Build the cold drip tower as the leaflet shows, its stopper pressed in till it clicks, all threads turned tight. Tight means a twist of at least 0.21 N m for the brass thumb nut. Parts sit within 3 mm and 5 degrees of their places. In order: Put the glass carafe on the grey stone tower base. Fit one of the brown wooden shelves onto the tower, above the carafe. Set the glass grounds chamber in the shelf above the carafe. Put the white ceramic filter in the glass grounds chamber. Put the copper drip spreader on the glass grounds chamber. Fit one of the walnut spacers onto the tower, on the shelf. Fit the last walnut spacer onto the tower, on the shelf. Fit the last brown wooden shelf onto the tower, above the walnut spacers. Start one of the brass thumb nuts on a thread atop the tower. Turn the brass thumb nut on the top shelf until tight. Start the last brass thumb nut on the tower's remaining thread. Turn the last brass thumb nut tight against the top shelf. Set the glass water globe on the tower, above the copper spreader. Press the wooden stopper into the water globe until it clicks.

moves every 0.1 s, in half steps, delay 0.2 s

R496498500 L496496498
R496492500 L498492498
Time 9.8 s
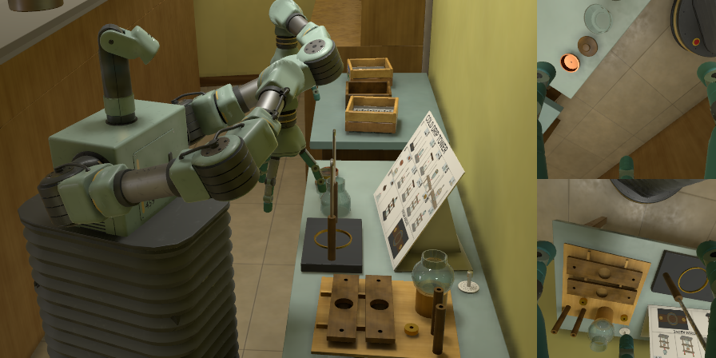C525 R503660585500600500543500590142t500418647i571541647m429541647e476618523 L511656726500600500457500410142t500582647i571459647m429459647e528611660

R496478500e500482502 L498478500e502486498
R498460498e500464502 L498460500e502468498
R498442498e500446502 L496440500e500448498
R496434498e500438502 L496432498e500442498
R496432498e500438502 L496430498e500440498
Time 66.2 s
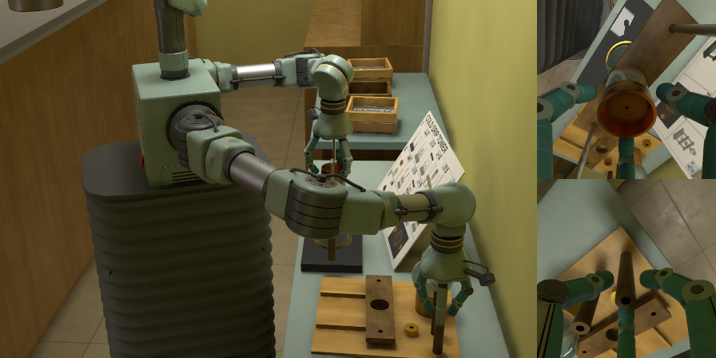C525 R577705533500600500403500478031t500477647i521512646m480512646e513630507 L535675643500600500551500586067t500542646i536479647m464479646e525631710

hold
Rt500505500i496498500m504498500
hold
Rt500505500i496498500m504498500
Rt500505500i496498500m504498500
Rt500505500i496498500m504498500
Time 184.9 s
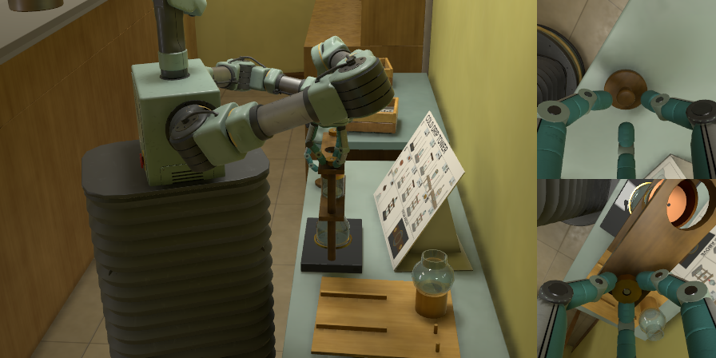C525 R532658619500600500599500486023t500481646i517510646m483510646e537593549 L538716738500600500553500585034t500525646i521487646m478487647e475649768

R498498498500650500500
R498498498500652500500
R500498498500652500500e506508504
R500496498500652500500
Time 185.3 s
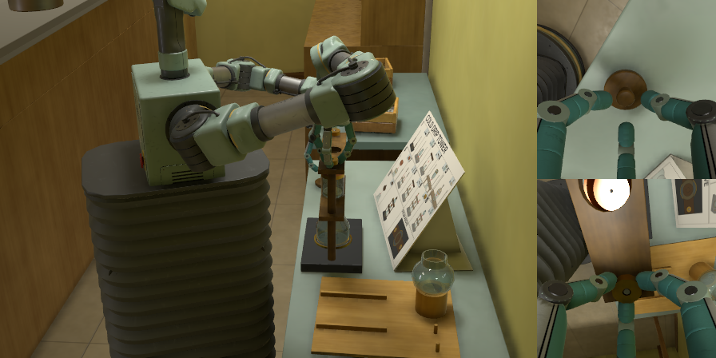C525 R532658619501600500559499420023t500481646i517510646m483510646e538595549 L538716738500600500553500585034t500525646i521487646m478487647e475649768

R498496498500650500500
R498498498500650500500
R498498498500650500500
R498498498500652500500
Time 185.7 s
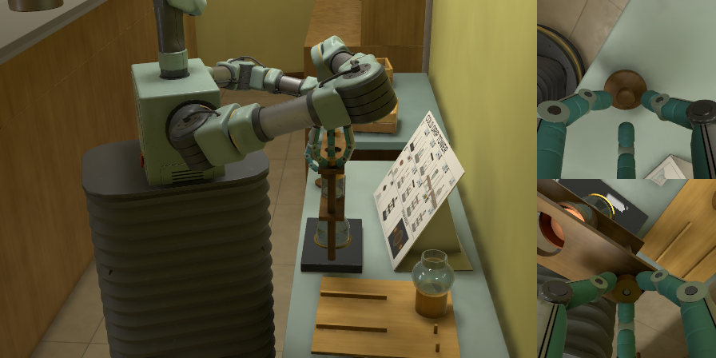C525 R532658619500600499474500404023t500481646i517510646m483510646e540597549 L538716738500600500553500585034t500525646i521487646m478487647e475649768

R498496498500652500500
R498498498500652500500
R498496496500650500500
R498498496500650500500
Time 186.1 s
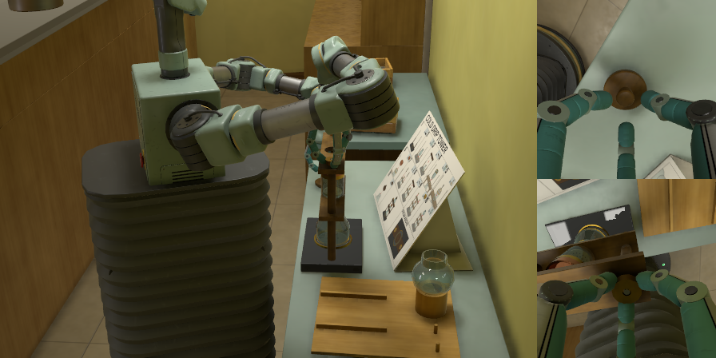C525 R532658619500600500418500443023t500481646i517510646m483510646e540599550 L538716738500600500553500585034t500525646i521487646m478487647e475649768

R498496498500650500500
R498498498500650500500e506516502
R498498498500652500500
R498496498500652500500
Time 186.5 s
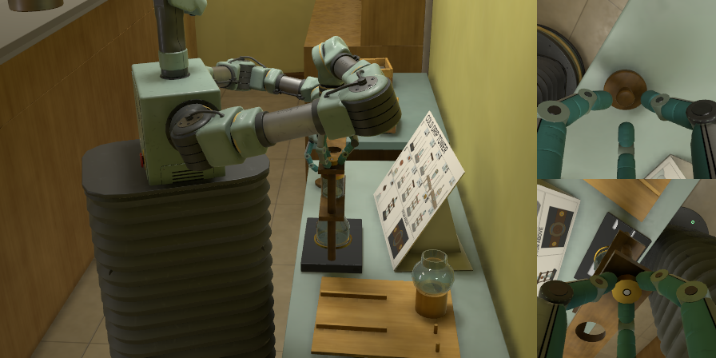C525 R532658619500600500402500520023t500481646i517510646m483510646e542603550 L538716738500600500553500585034t500525646i521487646m478487647e475649768

R498496498500650500500
R496496498500650500500
R498498498500644500500
R496496498500606500500
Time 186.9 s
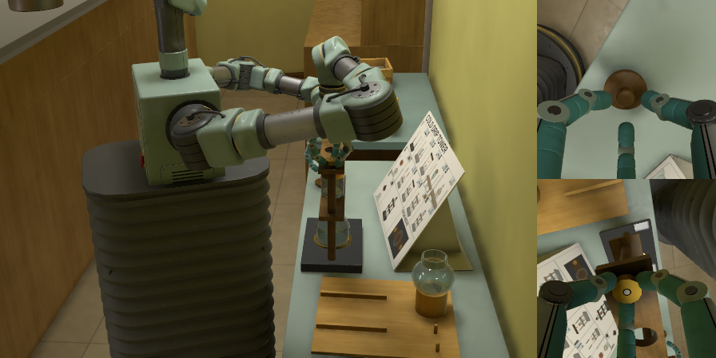C525 R532658619500600500446500584023t500481646i517510646m483510646e542605550 L538716738500600500553500585034t500525646i521487646m478487647e475649768

R496496498500564500500
hold
hold
hold
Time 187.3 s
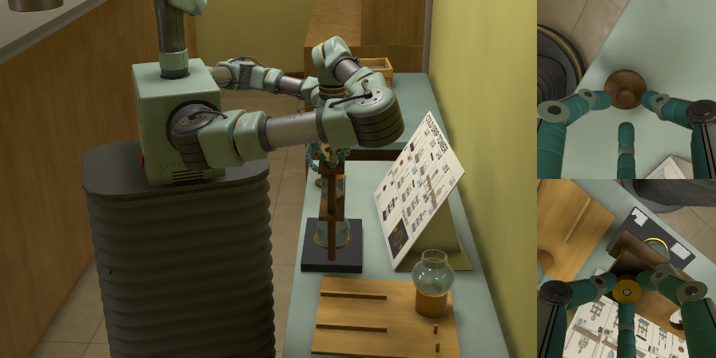C525 R532658619500600500506500600023t500481646i517510646m483510646e543608550 L538716738500600500553500585034t500525646i521487646m478487647e475649768

hold
Rt500509496i487493494m512495495
Rt500503499i496497498m504498498
Rt500499500i501500500m499500500
Rt500498500i502501500m498501500
R498498498t500497500i503502500m498501500
Rt500496500i503502500m497502500
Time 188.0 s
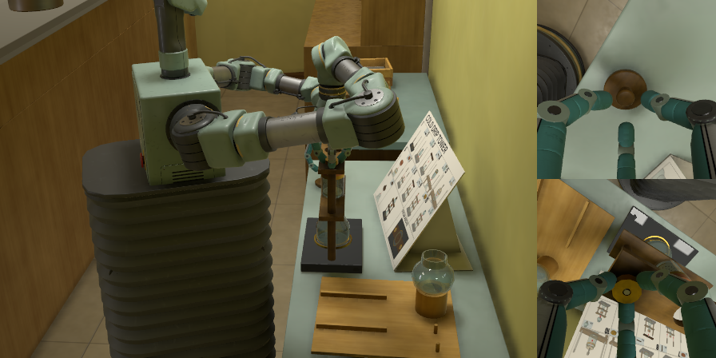C525 R532658619500600500510500599026t500479646i518510647m481511646e544608550 L538716738500600500553500585034t500525646i521487646m478487647e475649768

Rt500495500i504503500m496503500
Rm497502500
hold
hold
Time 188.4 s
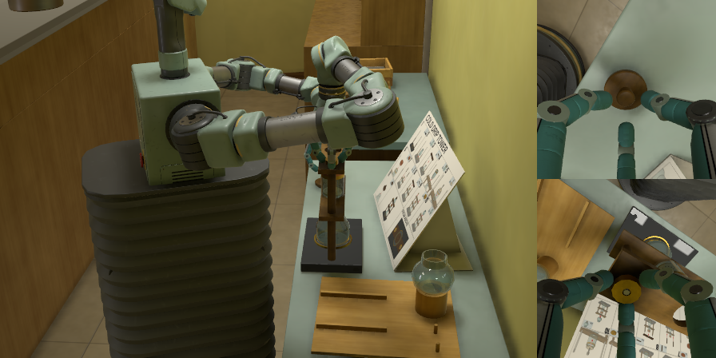C525 R532658619500600500510500599033t500475646i521512647m479512646e543608550 L538716738500600500553500585034t500525646i521487646m478487647e475649768

R498498498500492500500i501500500
R498498498500454500500
R498498498500412500500
R498498498502376500500
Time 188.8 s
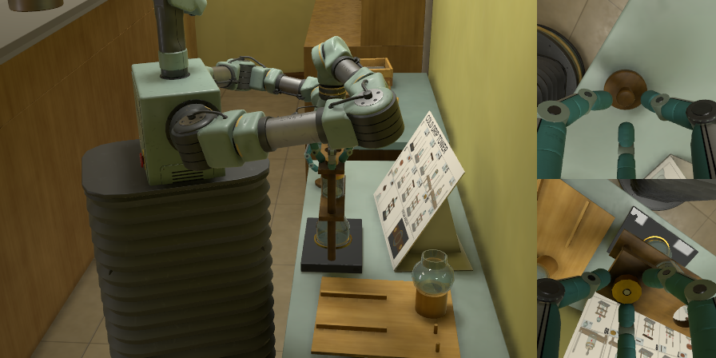C525 R532658619500600500508500600037t500473646i523514647m477513647e543608550 L538716738500600500553500585034t500525646i521487646m478487647e475649768

R498496500502360500500
R498498498500352500500
R498498498500350500500
R498498498500350500500
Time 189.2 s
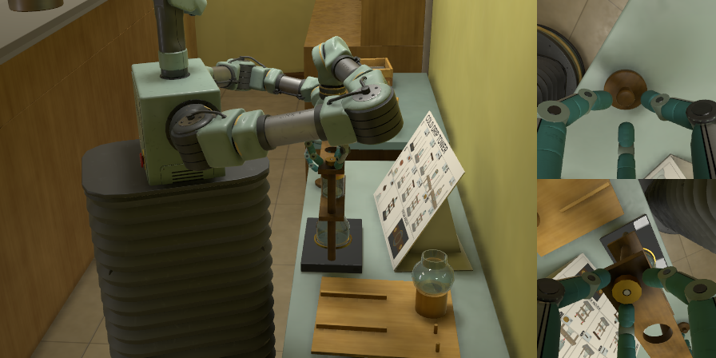C525 R532658619499600500449499586038t500473646i523513647m477513647e543606550 L538716738500600500553500585034t500525646i521487646m478487647e475649768

R496498498500350500500
R498498500500350500500
R498498498500348500500
R498498498500348500500
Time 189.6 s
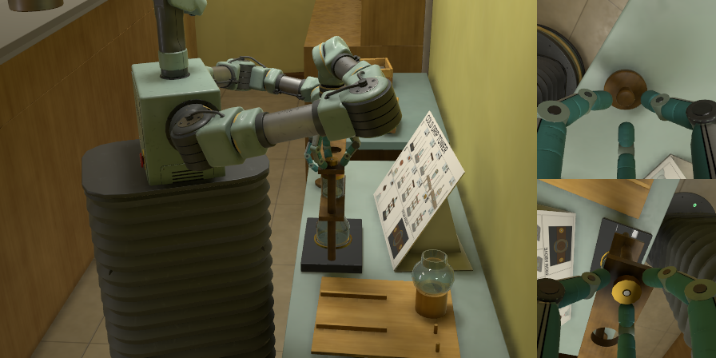C525 R532658619499600500403499523038t500473646i523513647m477513647e542603550 L538716738500600500553500585034t500525646i521487646m478487647e475649768

R498496498500348500500
R498498498500350500500
R498498498500350500500
R498498498502350500500e490480498
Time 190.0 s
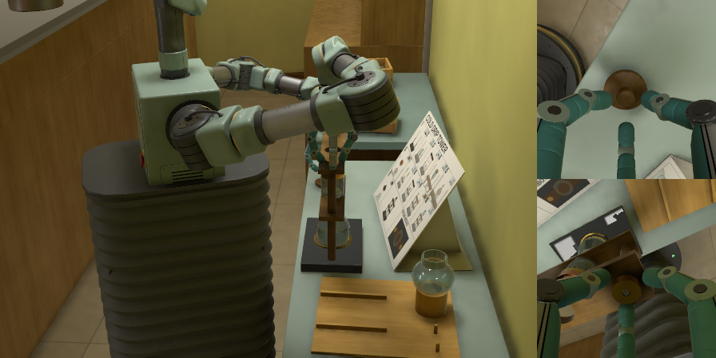C525 R532658619500600499416499446038t500473646i523513647m477513647e541600550 L538716738500600500553500585034t500525646i521487646m478487647e475649768

R498498498502348500500
R498496498502348500500
R496496498500348500500
R498498498500350500500
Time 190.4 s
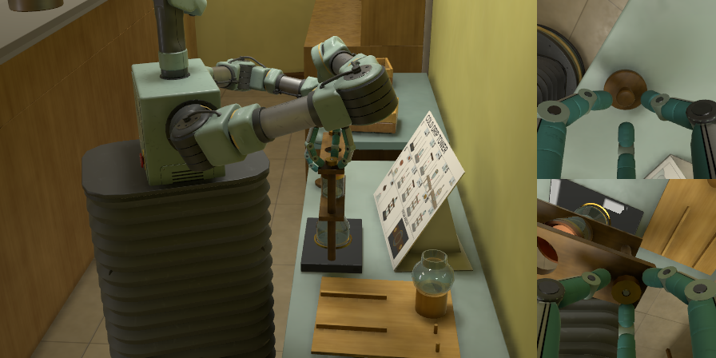C525 R532658619500600499481499402038t500473646i523513647m477513647e539597550 L538716738500600500553500585034t500525646i521487646m478487647e475649768

R498498498500350500500
R498498498500350500500
R498498498500348500500
R498498498500348500500
